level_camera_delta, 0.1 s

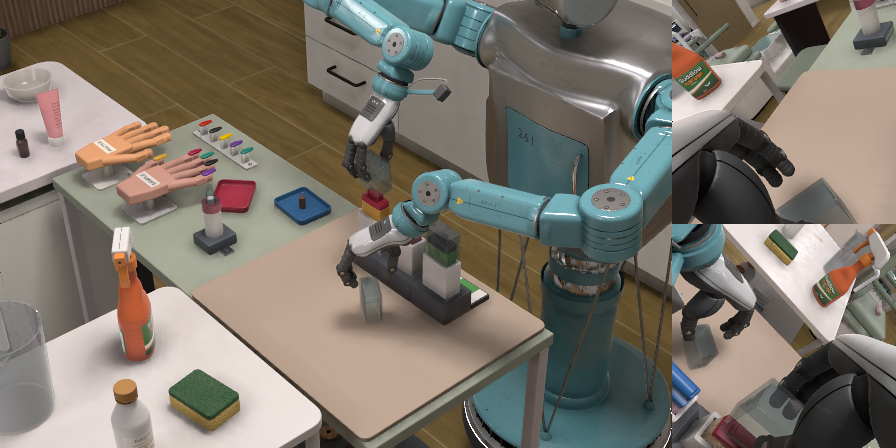R 34 1058 1680, 5 99 12, -77 12 -62, 26, tips 15 26 124, 21 66 125, 4 67 125. L 23 1182 1533, -3 99 16, 99 0 15, 45, tips 15 -17 125, 21 -77 126, 4 -77 125. Base. Camera 1279, -2 57 82, 100 3 0

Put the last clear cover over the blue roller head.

R499503500501500501485t501516495i500489497m500494498 L500500500500500500501t500500500m500500500 B500500500
